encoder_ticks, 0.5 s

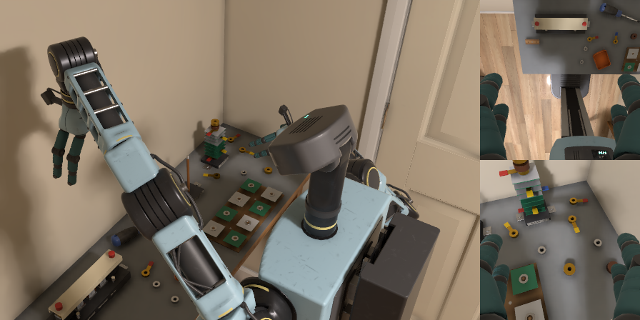R joints -26 34 44 120 45 -63 92, 429 -544 151, 74 -21 -64, -28 -96 0, 112, tips 19 -66 131, 19 66 131, -19 66 131, -19 -66 131. L joints 144 2 -138 39 -26 111 -65, 505 119 514, 0 0 -100, 0 -100 0, 112, tips 19 66 131, 19 -66 131, -19 -66 131, -19 66 131. Torso joints 705. Base. Camera -214 786 1302, 38 -67 -64, -86 -51 3
1747,2436,2552,3413,2561,1327,3097,112,19,-66,131,19,66,131,-19,66,131,-19,-66,131,3684,2068,475,2493,1751,3310,1310,112,19,66,131,19,-66,131,-19,-66,131,-19,66,131,705,0,0,2048

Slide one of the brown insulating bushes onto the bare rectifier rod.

1747,2436,2552,3412,2561,1328,3097,80,19,-46,131,19,47,132,-19,47,132,-19,-47,132,3684,2068,475,2493,1751,3310,1310,112,19,66,131,19,-66,131,-19,-66,131,-19,66,131,705,0,0,2048
